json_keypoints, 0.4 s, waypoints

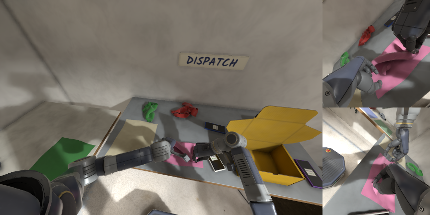R 425 -137 38, 0 0 -100, 0 100 0, 0, tips 14 48 122, 17 58 124, 7 45 63, -10 43 56, -22 42 51. L 439 21 52, 0 0 -100, -98 19 0, 10, tips 16 -29 123, 16 -64 125, 6 -43 73, -10 -40 66, -22 -39 59. Base. Head 10 42. Camera 116 14 684, 73 13 -67, 17 -98 0
{"right": {"points": [425.0, -137.1, 157.6, 425.1, -146.9, 37.6, 425.0, -126.9, 37.6], "thumb": [13.8, 48.3, 122.4], "index": [16.7, 58.3, 124.0], "middle": [6.7, 44.8, 62.7], "ring": [-10.1, 43.1, 55.8], "little": [-21.9, 41.7, 50.5]}, "left": {"points": [439.3, 21.0, 172.0, 424.2, 23.9, 52.0, 453.6, 18.3, 51.9], "thumb": [15.7, -28.9, 123.2], "index": [16.0, -64.3, 124.6], "middle": [6.4, -43.4, 73.3], "ring": [-9.9, -40.2, 65.6], "little": [-21.6, -39.0, 59.0]}, "base": [0.0, 0.0, 0.000], "head": [0.175, 0.735]}

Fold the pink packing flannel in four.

{"right": {"points": [425.1, -137.0, 157.6, 425.0, -146.9, 37.6, 424.9, -126.9, 37.6], "thumb": [21.3, 85.1, 97.1], "index": [23.7, 21.3, 101.3], "ring": [-10.7, 42.7, 55.4], "little": [-21.5, 41.7, 50.4]}, "left": {"points": [449.8, 8.4, 164.1, 431.9, 12.5, 44.2, 467.5, 5.2, 44.1], "thumb": [15.4, -24.6, 124.5], "index": [14.9, -69.2, 125.8], "middle": [6.4, -43.4, 74.5], "ring": [-9.9, -40.1, 66.6], "little": [-21.4, -38.6, 59.1]}}
